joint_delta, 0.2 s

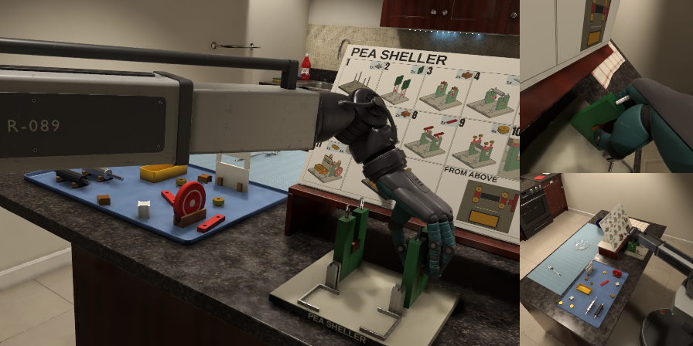R joints 12 88 164 -39 -75 65, 706 -257 72, -9 -9 -99, 29 -96 6, 17, tips 16 33 121, 20 66 123, 4 65 123, -13 78 120, -26 77 107. Torso joints 702. Base. Camera 89 -548 381, 67 69 -29, 73 -68 7

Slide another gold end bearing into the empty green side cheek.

R499499500500500501485t501513495i500492498m500495498r500501500l499500500
